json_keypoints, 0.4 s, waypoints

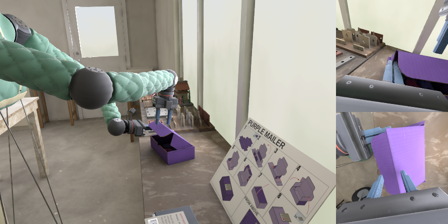R 784 103 175, -16 -7 -98, 91 37 -17, 48. L 745 206 111, 92 35 -19, 35 -94 -3, 2. Base. Camera 779 -999 560, 3 96 -29, 100 -4 -4
{"right": {"points": [802.9, 110.8, 293.2, 752.6, 90.4, 180.9, 814.6, 115.4, 169.1]}, "left": {"points": [634.3, 164.1, 133.5, 748.4, 195.5, 110.7, 740.8, 215.9, 111.3]}, "base": [0.0, 0.0, 0.000]}

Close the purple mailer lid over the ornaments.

{"right": {"points": [804.8, 110.1, 272.1, 755.5, 90.5, 159.2, 817.6, 115.5, 148.2]}, "left": {"points": [635.1, 163.7, 132.9, 751.6, 188.5, 109.9, 739.2, 222.1, 110.8]}, "base": [-0.1, -0.1, 0.000]}
